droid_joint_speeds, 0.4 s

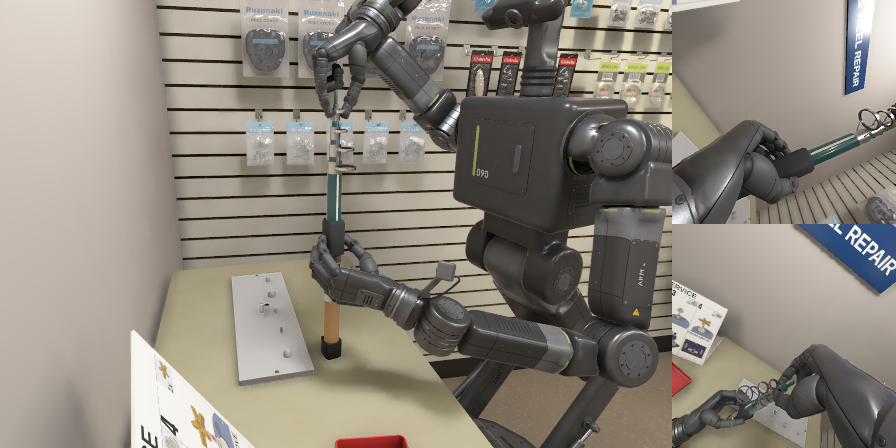R joints 134 13 -96 91 92 -85 87, 461 28 1252, 6 8 -99, 99 -14 5, 2, tips 15 35 124, 16 60 125, 6 45 63, -10 43 56, -22 42 51. L joints 9 14 -17 103 119 -28 10, 466 31 1030, 2 -91 40, -100 -3 -1, 28, tips 15 -22 125, 21 -64 126, 4 -65 126, -13 -64 122, -28 -61 109. Torso joints 313. Base. Camera 750 646 1285, -40 -86 -31, -91 42 2

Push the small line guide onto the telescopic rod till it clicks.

[0.00, -0.01, 0.00, -0.02, 0.00, 0.00, -0.01, 0.87, -0.001, -0.022, 0.001, -0.003, 0.018, 0.000, 0.000, 0.000, 0.004, 0.000, -0.003, 0.006, -0.001, 0.002, 0.007, 0.00, 0.00, 0.00, 0.00, 0.00, 0.00, 0.00, 0.87, 0.000, 0.000, 0.000, 0.000, 0.000, 0.000, 0.000, 0.000, 0.000, 0.000, 0.000, 0.000, 0.000, 0.000, 0.000, 0.000, 0.000, 0.000, 0.000]
